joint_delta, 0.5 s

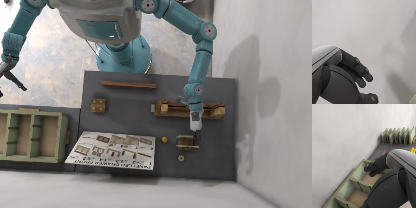R joints 38 39 -3 141 16 -115 113, 486 -339 1165, 78 29 -55, 26 -96 -13, 96, tips 15 -12 123, 21 106 124, 4 106 125. L joints 38 64 -30 92 12 -34 38, 630 510 1045, 57 36 -74, -81 9 -59, 22, tips 15 -28 125, 24 -65 126, 6 -65 125. Torso joints 330. Base. Camera 637 298 2244, -12 0 -99, -5 100 0

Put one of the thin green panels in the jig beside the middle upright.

R500500501500501500500500 L801269352170662260210501t500500500i500500500m500500500 B500500500
